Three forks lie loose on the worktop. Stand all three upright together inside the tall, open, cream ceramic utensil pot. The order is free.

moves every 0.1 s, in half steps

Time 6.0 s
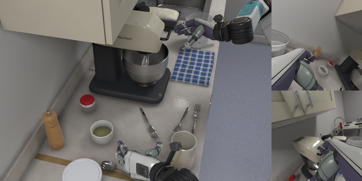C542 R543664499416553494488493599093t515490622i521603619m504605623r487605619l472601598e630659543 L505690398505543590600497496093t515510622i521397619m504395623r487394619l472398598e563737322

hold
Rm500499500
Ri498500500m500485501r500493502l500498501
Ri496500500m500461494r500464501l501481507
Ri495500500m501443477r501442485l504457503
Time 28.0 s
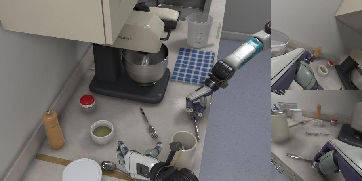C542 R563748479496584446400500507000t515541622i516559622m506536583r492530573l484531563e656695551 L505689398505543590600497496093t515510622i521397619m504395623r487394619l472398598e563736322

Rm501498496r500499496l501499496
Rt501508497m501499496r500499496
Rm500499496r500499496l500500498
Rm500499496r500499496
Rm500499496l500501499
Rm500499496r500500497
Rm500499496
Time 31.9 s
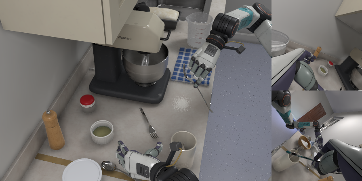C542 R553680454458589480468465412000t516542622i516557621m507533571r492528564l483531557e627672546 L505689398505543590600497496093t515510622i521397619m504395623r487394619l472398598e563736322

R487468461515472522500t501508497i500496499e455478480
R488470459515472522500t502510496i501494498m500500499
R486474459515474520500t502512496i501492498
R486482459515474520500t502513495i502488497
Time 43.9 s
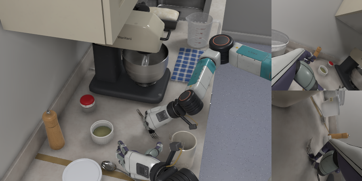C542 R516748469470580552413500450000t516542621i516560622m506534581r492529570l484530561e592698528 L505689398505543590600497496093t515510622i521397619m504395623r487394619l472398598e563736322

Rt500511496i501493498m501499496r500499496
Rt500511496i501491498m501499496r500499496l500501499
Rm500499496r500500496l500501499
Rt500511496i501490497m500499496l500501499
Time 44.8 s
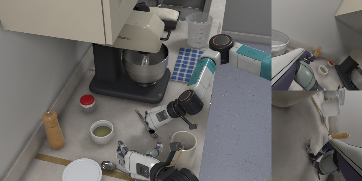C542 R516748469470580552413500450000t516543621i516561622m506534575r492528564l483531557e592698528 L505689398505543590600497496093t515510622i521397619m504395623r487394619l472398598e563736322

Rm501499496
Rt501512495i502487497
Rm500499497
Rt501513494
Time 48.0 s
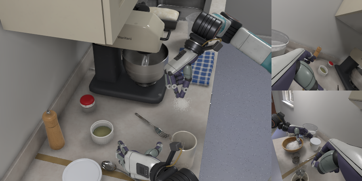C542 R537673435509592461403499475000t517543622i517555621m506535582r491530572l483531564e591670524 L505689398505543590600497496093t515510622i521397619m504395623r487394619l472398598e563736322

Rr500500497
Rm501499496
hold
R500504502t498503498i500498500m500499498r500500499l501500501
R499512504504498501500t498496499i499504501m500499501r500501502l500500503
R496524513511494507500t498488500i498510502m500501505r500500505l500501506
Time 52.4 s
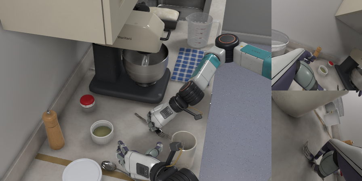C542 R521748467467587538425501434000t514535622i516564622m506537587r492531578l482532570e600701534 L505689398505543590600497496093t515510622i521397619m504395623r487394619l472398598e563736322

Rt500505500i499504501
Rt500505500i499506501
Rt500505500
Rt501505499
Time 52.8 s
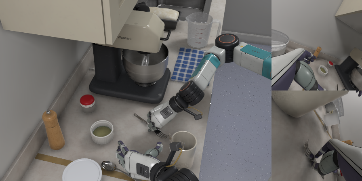C542 R521748467467587538425501434000t514539623i515570623m506537587r492531578l482532570e600701534 L505689398505543590600497496093t515510622i521397619m504395623r487394619l472398598e563736322

Rt501505498i501492499m500499498r500500498l500500499
Rt501505497i501491499m500498496r500499496l501500497
Rm500498496l501499497
Rm500498496r500499496l501499497
Rt501508497i501494499m500498496r500499496l501500497
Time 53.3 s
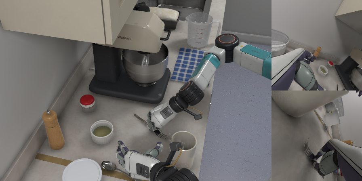C542 R521748467467587538425501434000t515542621i516562622m506536584r492530574l483531566e600701534 L505689398505543590600497496093t515510622i521397619m504395623r487394619l472398598e563736322

Rt501507498i501495499m500498496r500499496l501499496
Rt501508498i501495499m500498496r500499496l501500496
Rt501509498i501495499m500498496r500499496l501500496
Ri501494498m500499496r500499496l501500497
Rt501509497m501499496r500499496l501500497
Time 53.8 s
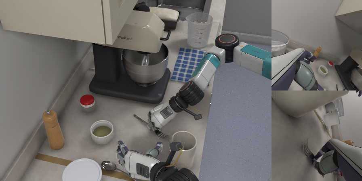C542 R521748467467587538425501434000t515543622i516561622m506536581r492529569l483531561e600701534 L505689398505543590600497496093t515510622i521397619m504395623r487394619l472398598e563736322

Ri501493498m501499496r500500496l500500497
Rt501510496m500499496
Ri501492499m500499496r500500497
Rm500499496r500500497
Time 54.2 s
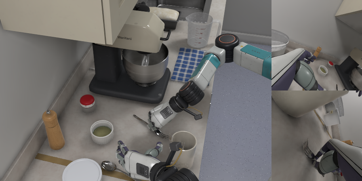C542 R521748467467587538425501434000t516544621i516561622m506536578r492528566l483531558e600701534 L505689398505543590600497496093t515510622i521397619m504395623r487394619l472398598e563736322

Ri501491498m500499496
Rt500510496i501490497m500499496l501500500
Rt501511496m500499496
hold
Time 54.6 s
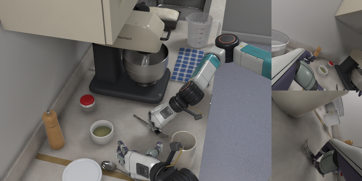C542 R521748467467587538425501434000t515544621i516561622m506535574r492528564l483531557e600701534 L505689398505543590600497496093t515510622i521397619m504395623r487394619l472398598e563736322

Rm501499497
Rt501507497i501494499
R500498500m500498498r499501499
R500494500
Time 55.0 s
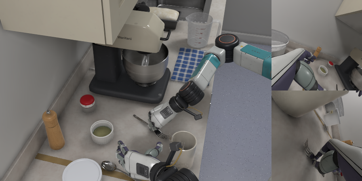C542 R521748467467587538425501434000t515544621i516562622m507534572r492528564l483531557e600701534 L505689398505543590600497496093t515510622i521397619m504395623r487394619l472398598e563736322

R500484500i501492498l501500501
R502468498496500501500
R503452496494502497500
R505432493487506494500
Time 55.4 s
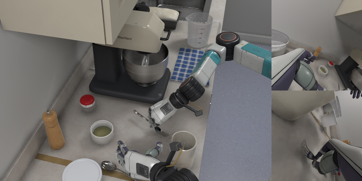C542 R521743467468587536425499434000t515544622i516561622m506533572r492529564l483531557e600698534 L505689398505543590600497496093t515510622i521397619m504395623r487394619l472398598e563736322

R506414487481508492500e498454502
R508404485476512489500e496448499
R508396483474514485500e496454499
R510394483472512486500t501510496i501492498l500500501e495456495
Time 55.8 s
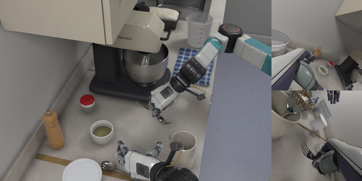C542 R523722463478595522419495442000t515544622i516561622m506533572r492529564l483531557e599688534 L505689398505543590600497496093t515510622i521397619m504395623r487394619l472398598e563736322

R509396481470512486500t501512495i501490498m501499498e495456493
R509396481470514486500t502514494i502488497
R511400478470514486500t502515493i502486496l501500500
R516410472470514486500t502517492i503484495
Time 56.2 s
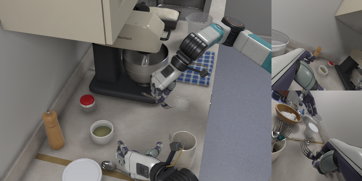C542 R525702459488599504414492450000t515544621i516561622m507533572r492529564l482531557e598679532 L505689398505543590600497496093t515510622i521397619m504395623r487394619l472398598e563736322

R520422465470514486500
R522434457470514484500
R526440452470514484500e490474485
R527446448470514486500
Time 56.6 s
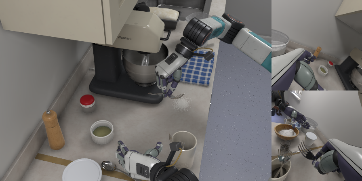C542 R530684448500598479407492463000t515544621i517560622m507533572r492529564l483531557e596673529 L505690398505543590600497496093t515510622i521397619m504395623r487394619l472398598e563736322

R529450448470514486500t502515493i501488497r500500498
R531460445470514486500t501510496i500494499m500499498
R531470445470514486500t501508497i500495499
R531482445468514486500m500499499r500500499l501500501
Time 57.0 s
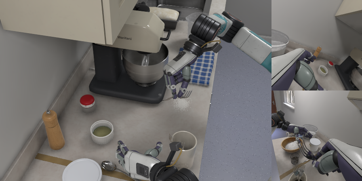C542 R537675435507590457403495475000t515544622i516560622m507533572r492529564l483531557e594671527 L505689398505543590600497496093t515510622i521397619m504395623r487394619l472398598e563736322

R531494443468512484500
R528500450472512486500
R522500457476510489500
R518500469483508492500
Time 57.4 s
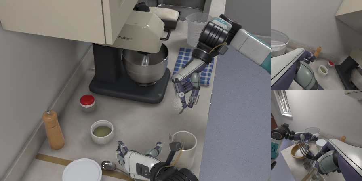C542 R543674423511578438401501484000t515543622i516560622m507533572r492529564l483531557e592673526 L505689398505543590600497496093t515510622i521397619m504395623r487394619l472398598e563736322

R512500482489504495500
R505500491
hold
hold
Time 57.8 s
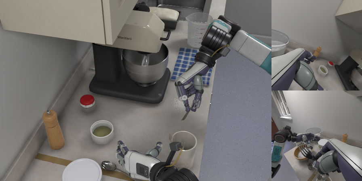C542 R544674420511574434401502486000t515543622i516560622m507533572r492529564l483531557e591674525 L505689398505543590600497496093t515510622i521397619m504395623r487394619l472398598e563736322

hold
R502512500498500500500e503506506
R502530500496500499500e508520513
R500556500492500499500e508538513
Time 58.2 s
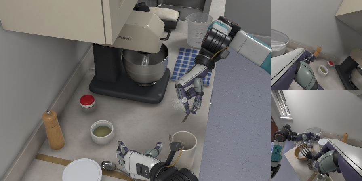C542 R545677420511573433401503486000t515543622i516560622m507533572r492529564l483531557e592676527 L505689398505543590600497496093t515510622i521397619m504395623r487394619l472398598e563736322

R500576500492500501500
R500586502494498501500
R501588504
R501588506498500500500
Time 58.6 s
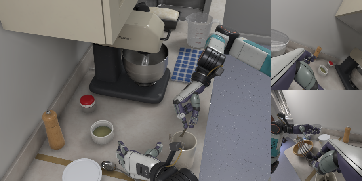C542 R544695420512570430401502485000t515543622i516560622m507533572r492529564l483531557e594689530 L505690398505543590600497496093t515510622i521397619m504395623r487394619l472398598e563736322

R501586508
R499576508
R499562506
R501546506e513522508
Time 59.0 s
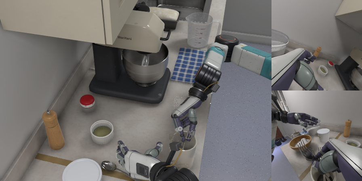C542 R544710422512570429401502485000t515543622i516560622m507533572r492529564l483531557e598700532 L505689398505543590600497496093t515510622i521397619m504395623r487394619l472398598e563736322

R503532504t501510496l501500502
R500516502
R500510502
hold
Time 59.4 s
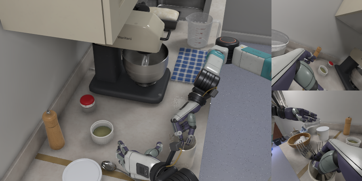C542 R544717423512570429401501485000t515544622i516560622m507533572r492529564l483530557e599703533 L505689398505543590600497496093t515510622i521397619m504395623r487394619l472398598e563736322

hold
hold
Rt501507497i500496499m500500499r499500499l500500501
Rt500503499i500499500m500500499r500500499l500500501
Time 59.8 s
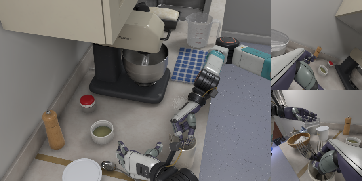C542 R544717423512570429401502485000t515543622i516560622m507533572r492529564l483530557e599703533 L505689398505543590600497496093t515510622i521397619m504395623r487394619l472398598e563736322

Rt500499500i500501500m500499500r501500500l501500500
Rm500499500r501500500l501500500
Rt500499500
Ri500501500r499500500
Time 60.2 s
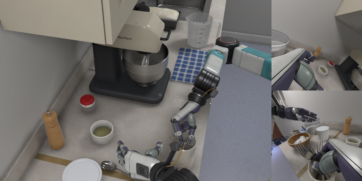C542 R544717423512570429401502485000t515541622i516562622m507533572r493529565l483530557e599703533 L505689398505543590600497496093t515510622i521397619m504395623r487394619l472398598e563736322

R500500500t500498500i500503501
Rt500492500i499507501m500501503r499500503l500500502
Rt500487500i499509501m500500506r499501507l500501508
Rt500488500m500502510r499501505l500501507
